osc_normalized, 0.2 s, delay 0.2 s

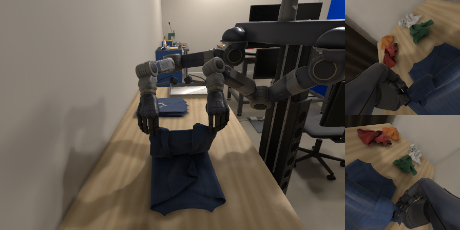R 585 -109 200, 0 0 -100, 46 89 0, 3, tips 15 33 125, 21 51 126, 4 50 126, -13 47 122, -27 49 109. L 395 -2 199, 0 0 -100, -55 -83 0, 1, tips 15 -36 125, 20 -53 126, 3 -51 126, -12 -47 122, -27 -49 109. Base. Camera 871 492 570, -47 -78 -42, -84 53 -3

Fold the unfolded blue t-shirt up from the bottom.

[0.004, -0.003, -0.003, 0.000, 0.000, 0.000, 1.00, 0.000, 0.000, 0.000, 0.000, 0.000, 0.000, 0.000, 0.000, 0.000, 0.000, 0.000, 0.000, 0.000, 0.000, 0.000, 0.004, -0.003, -0.002, 0.000, 0.000, 0.000, 0.99, 0.000, 0.000, 0.000, 0.000, 0.000, 0.000, 0.000, 0.000, 0.000, 0.000, 0.000, 0.000, 0.000, 0.000, 0.000, -0.001, -0.002, 0.000]
